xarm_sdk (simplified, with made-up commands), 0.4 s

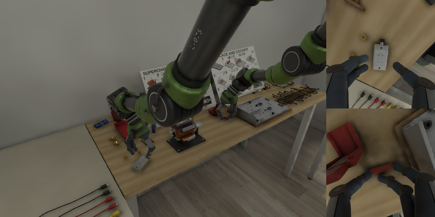R 568 -313 797, 0 0 -100, -46 -89 0, 26, tips 0 -26 144, 12 33 146, -12 0 143. L 517 225 842, 0 0 -100, -88 -47 0, 51, tips 0 35 145, 12 -33 147, -12 -33 147. Base. Camera -102 480 1421, 75 -44 -50, -52 -85 -3
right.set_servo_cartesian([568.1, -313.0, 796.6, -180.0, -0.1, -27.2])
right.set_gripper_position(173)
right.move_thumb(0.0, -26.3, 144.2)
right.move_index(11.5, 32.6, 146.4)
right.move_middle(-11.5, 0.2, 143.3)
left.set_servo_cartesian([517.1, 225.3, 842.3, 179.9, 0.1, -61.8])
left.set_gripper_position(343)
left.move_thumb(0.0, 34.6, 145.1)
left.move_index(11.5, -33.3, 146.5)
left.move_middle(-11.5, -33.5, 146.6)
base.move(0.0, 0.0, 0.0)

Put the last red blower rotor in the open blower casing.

right.set_servo_cartesian([572.0, -300.2, 838.0, -180.0, -0.1, -26.2])
right.set_gripper_position(66)
right.move_thumb(0.0, -16.7, 141.5)
right.move_index(11.5, 18.1, 143.9)
right.move_middle(-11.5, -2.0, 142.1)
left.set_servo_cartesian([517.1, 225.5, 842.1, 179.9, 0.1, -61.8])
left.set_gripper_position(341)
left.move_thumb(0.0, 34.4, 145.0)
left.move_index(11.5, -33.0, 146.5)
left.move_middle(-11.5, -33.2, 146.5)
base.move(-0.1, 0.0, 0.0)
